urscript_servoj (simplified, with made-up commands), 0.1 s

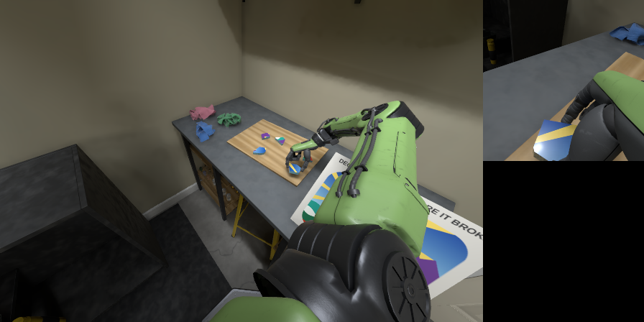R joints -56 101 55 70 91, 337 -559 58, -19 35 -91, 88 48 0, 31, tips 15 15 124, 15 76 125, 6 45 63, -11 44 55. Torso joints 654. Base. Head -40 45. Camera 113 -58 595, 54 -45 -71, -64 -77 0
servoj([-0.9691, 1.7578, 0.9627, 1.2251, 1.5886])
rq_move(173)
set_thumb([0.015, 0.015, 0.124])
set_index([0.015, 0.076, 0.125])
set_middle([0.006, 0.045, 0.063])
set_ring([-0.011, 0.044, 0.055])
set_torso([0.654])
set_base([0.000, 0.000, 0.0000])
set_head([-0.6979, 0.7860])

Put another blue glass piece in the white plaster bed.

servoj([-0.9289, 1.7497, 0.9393, 1.1928, 1.6855])
rq_move(214)
set_thumb([0.015, 0.027, 0.122])
set_index([0.016, 0.065, 0.123])
set_middle([0.007, 0.045, 0.063])
set_base([0.000, 0.000, -0.0002])
set_head([-0.6952, 0.7859])
